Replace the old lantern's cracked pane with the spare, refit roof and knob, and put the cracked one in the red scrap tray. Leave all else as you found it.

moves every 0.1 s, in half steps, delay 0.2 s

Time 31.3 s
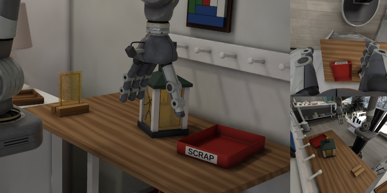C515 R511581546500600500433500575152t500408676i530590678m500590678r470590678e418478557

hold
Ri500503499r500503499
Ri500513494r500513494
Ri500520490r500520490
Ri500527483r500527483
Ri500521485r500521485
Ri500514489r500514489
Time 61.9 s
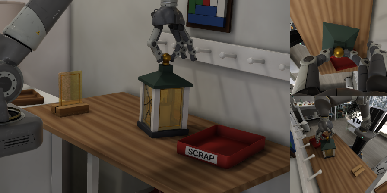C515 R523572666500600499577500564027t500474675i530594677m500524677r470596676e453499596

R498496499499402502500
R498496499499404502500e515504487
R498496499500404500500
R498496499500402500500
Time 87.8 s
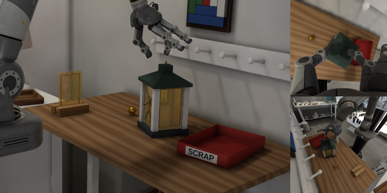C515 R515567675539591516576478438056t500459676i530624657m500538677r470624657e427485589

R512480481514530501500
R513480480516530502500
R513482477517532501500
R514490475516530500500
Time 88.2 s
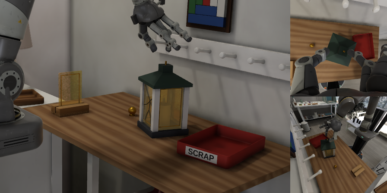C515 R518562670543589517555489417056t500459676i530624657m500538677r470624657e425483586

R514504475514526501500
R513520480512520501500
R510532487507512501500
R504530495504506498500
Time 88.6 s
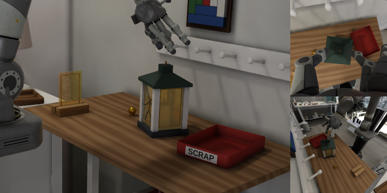C515 R521563666545587518540498409056t500459676i530624657m500538677r470624657e423482583

R500516500501502498500
R498504499
R498502499
hold
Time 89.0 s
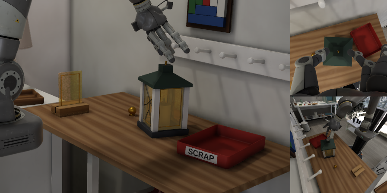C515 R521568665546587518538500407056t500459676i530624657m500538677r470624657e423482583

hold
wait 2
R500518500
R502536501
R502544501
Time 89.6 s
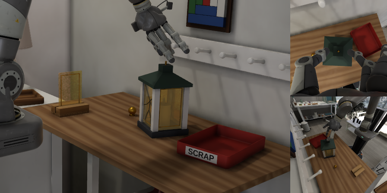C515 R521569665546587518538499407056t500459676i530624657m500538677r470624657e424483584

R500542500502502501500
R501534498
R501524498500500500500
R500514500
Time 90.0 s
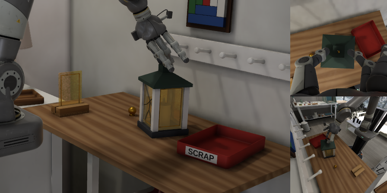C515 R522578665546587519537500407056t500459676i530624657m500538677r470624657e425484586

hold
hold
hold
Rt500504500m500497500
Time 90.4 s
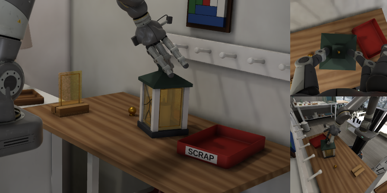C515 R522580665546587518537500407056t500459676i530624657m500538677r470624657e426484587

Rt500512500m500489500
hold
Rt500502500m500497500
Rt500512497i500496504m500483495r500496504
Rt500522492i500493506m500467487r500494505
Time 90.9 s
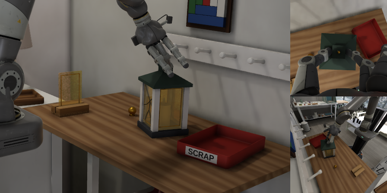C515 R522580665546587518537500407039t500468676i530624657m500530677r470624657e426484587

R500498500t500530488i500493506m500458480r500493506
R500488500i500492506m500460481r500492506
R500474500t500528489i500492506m500460482r500492506
R498462499t500527490i500492506m500461483r500492506
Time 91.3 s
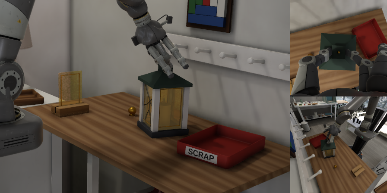C515 R522578666546587518537500407033t500471675i530615665m500527676r470616664e425484587

R500454497t500526490i500492505m500462483r500492505
R500442500t500525491i500492505r500492505
R496434502t500524491i500493504m500464484r500492505
R475430513500496500500t500523492i500493504m500464485r500492505
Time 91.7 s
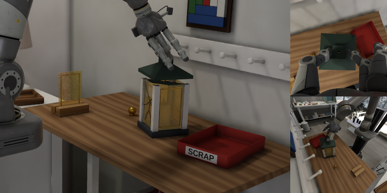C515 R522569665546587518537500407033t500471675i530607671m500527677r470607670e424483584

R449434523499494502500i500494503m500465485r500492504
R427452534499492502500
R417476544500490500500i500496502m500466486
R413496549500488500500t500522492i500496502r500497501
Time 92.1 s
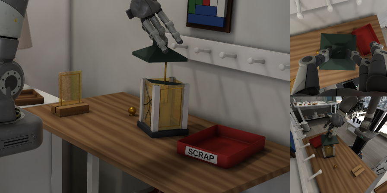C515 R511555670545587520541500409033t500471675i530599674m500527677r470598675e419481580

R412506551499488502500
R415522547499488502500
R417538544500488500500
R424554535502488501500
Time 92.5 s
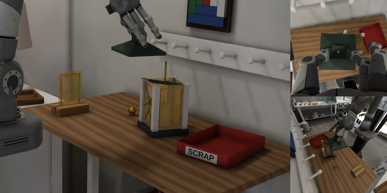C515 R489558682542587524550500414033t500471675i530596676m500527677r470595676e415480580

R432568525502488501500
R443580511500488500500
R449588501500488500500
R457592490502488501500
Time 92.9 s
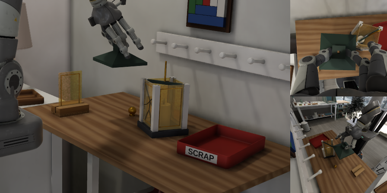C515 R476572687540587527557500418033t500471675i530596676m500527677r470595676e413480581

R465592483502488501500
R473594476500488500500
R477596474500488500500
R480596474500490500500
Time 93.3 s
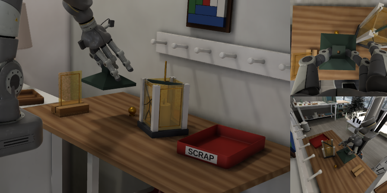C515 R468593684538587531564500423033t500471675i530596676m500527677r470595676e413481583

R486596476500490500500
R491588483500492500500
R493578489
R497560495500498500500
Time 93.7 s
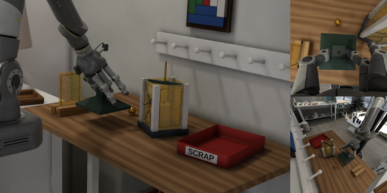C515 R465614679535587534570500429033t500471675i530596676m500527677r470595676e414483592

R498542499
R501528498
R501518498
R500508500
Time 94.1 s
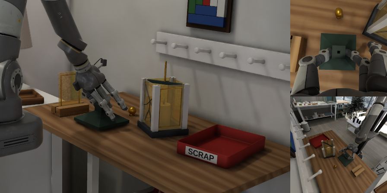C515 R464625679535587534571500429033t500471675i530596676m500527677r470595676e412487601

hold
hold
Rt500517495i500499500m500474491
Rt500506499m500491498
Rt500499500i500501500m500501500
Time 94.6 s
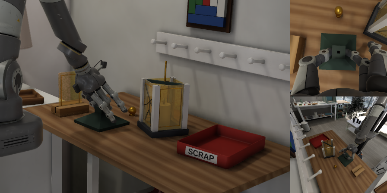C515 R464625679535587535571500429035t500470675i530595676m500528677r470595676e411487602

Rt500498500i500501500m500502500
Rt500497500m500503500
Rt500496500m500503500
Rt500493500i500514492m500506500r500514493
Rt500495500i500521487r500520489
Ri500520487m500504501r500522486
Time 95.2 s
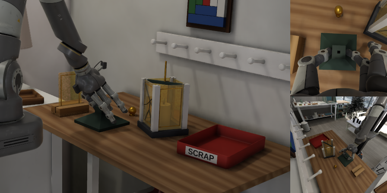C515 R464626679535587534571500429042t500466675i530596676m500531677r470595676e411487602

Ri500515489r500515489
R500498500t500499501i500510492r500511492
R500484500e495494486
R501466498r500504497e498486470
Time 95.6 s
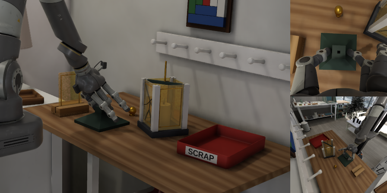C515 R464626679535587534571500429051t500462675i530620661m500536678r470619662e411487602

R501444496498494496500e508478448
R503428490495490493500i500501499r500501499e509474433
R506432479490484490500
R507446472485476486500
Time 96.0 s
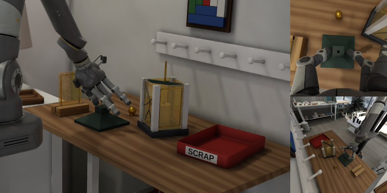C515 R465614678536587534573497432052t500461676i530624658m500537678r470625657e412483591

R512456466484474485500r500503498
R518460461484474485500
R522464459484474485500r500502498
R525468461482474484500
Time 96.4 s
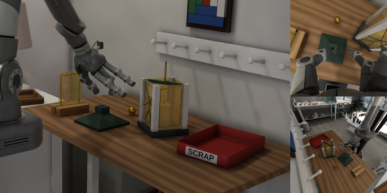C515 R467604671539586532583483446052t500462676i530624657m500537678r470623658e410480579

R530472465482474484500
R535474469481476485500
R539476472481476485500
R542476482483474486500
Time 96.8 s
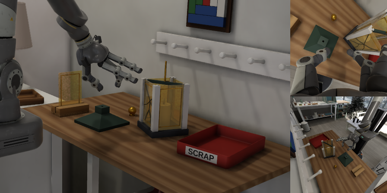C515 R473597663543585530588467467052t500462676i530624657m500537678r470625657e409478571

R546476490483474486500
R549476495481476485500
R553476501481476485500
R555476505481476485500
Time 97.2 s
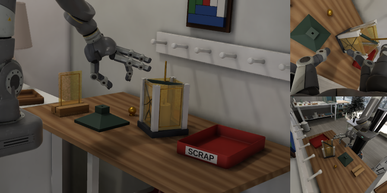C515 R484591659547584526588453494052t500462676i530624657m500537678r470625657e410478570

R555478505480476487500
R554484502480476487500
R551490499484478488500
R545496497487482490500
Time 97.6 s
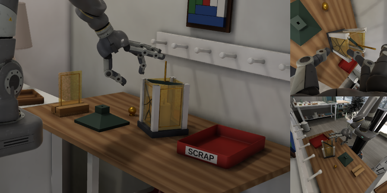C515 R495587660551583523583446515052t500462676i530624657m500537678r470625657e412479574

R535508494491488493500
R522520494495494496500
R510516497498498499500
R503506500
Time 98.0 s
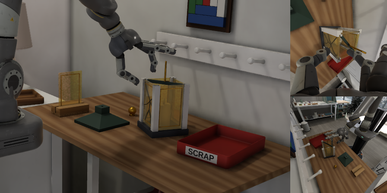C515 R504588659553582522576443530052t500462676i530624657m500537678r470625657e415480578

hold
hold
hold
hold
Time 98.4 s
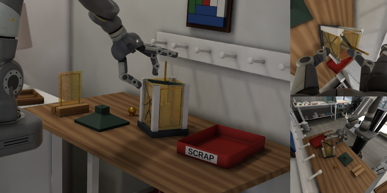C515 R505589659553582522576443531052t500462676i530624657m500537678r470625657e416480579

hold
R500518500
R500536500
R500544500498500499500
R501542498
R501534498
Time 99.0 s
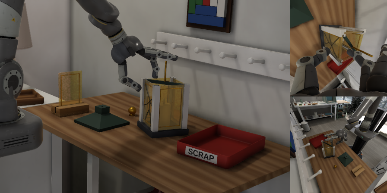C515 R505595659553582522576443530052t500462676i530624657m500537678r470625657e417481582

R500524500
R498512499
hold
hold
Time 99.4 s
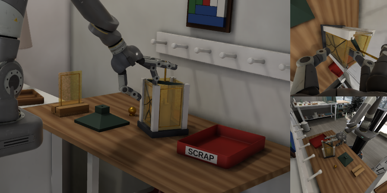C515 R505601659554582521576442531052t500462676i530624657m500537678r470625657e418482586

Rt500516501m500491502
Rt500527493
R500500500t500528492m500490501
Rt500527489m500488499
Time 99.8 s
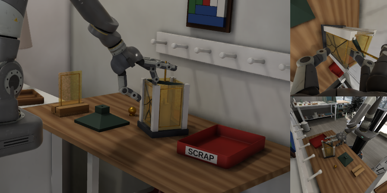C515 R505601659554582521576442531041t500468677i530624657m500533679r470625657e418482586

Rt500522491m500487498
Rt500520492m500487498
R498502499t500514494
hold
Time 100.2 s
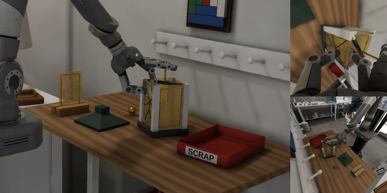C515 R505601659554582521576442531000t500502665i530624657m500524680r470625657e418482586

Rt500505497
Rt500505498
Rt500505500
Rt500505501
Rt500504502
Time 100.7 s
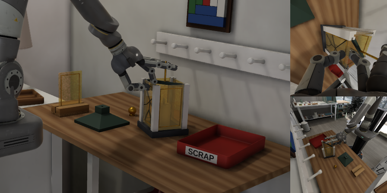C515 R505601659554582521576442531000t500509663i530624657m500525681r470625657e418482586

R500496500t500502501
R500486500
R500474500
R500462500
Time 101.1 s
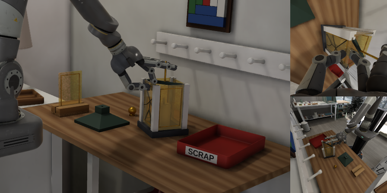C515 R505600659554582521576442531000t500510665i530624657m500526682r470625657e418482585

R501446498
R500434500
R500428500
R500428500
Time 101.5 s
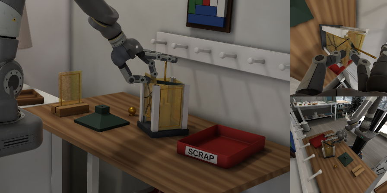C515 R505590659554582521576442531000t500510665i530624657m500526682r470625657e415480578

R500430500
R502428501
R502428501
R500428500
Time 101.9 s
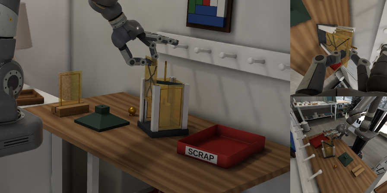C515 R505574659554582521576442531000t500510665i530624657m500526682r470625657e412478572

R500424500
R505422497
R530436478501496498500
R556458458502492497500
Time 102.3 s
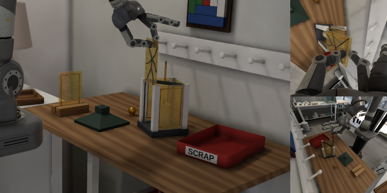C515 R505557659554582521576442531000t500510665i530624657m500526682r470625657e409478567

R574484444504488498500
R579506438505484497500
R581518436507482495500
R581520436505484494500
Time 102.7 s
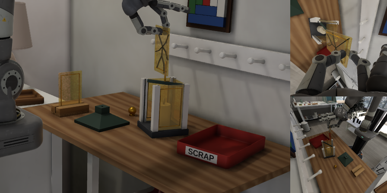C515 R518550649553581527572441535000t500510665i530624657m500526682r470625657e410478564

R578520439505484494500
R573520443505484494500
R572520444505486494500
R573524446506486492500
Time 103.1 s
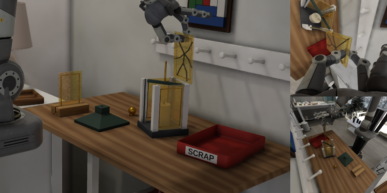C515 R537555634552577538564436543000t500510665i530624657m500526682r470625657e415478566

R575534450506484492500
R576546455506484492500
R574558464506484492500
R571568471506484492500
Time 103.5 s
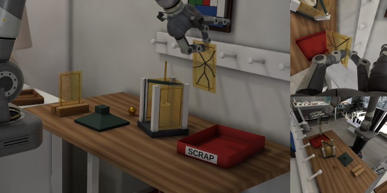C515 R552561624551573546557432546000t500510665i530624657m500526682r470625657e427481571

R561576484507484491500
R552584495506486489500
R540582504506488489500
R529574512505490494500
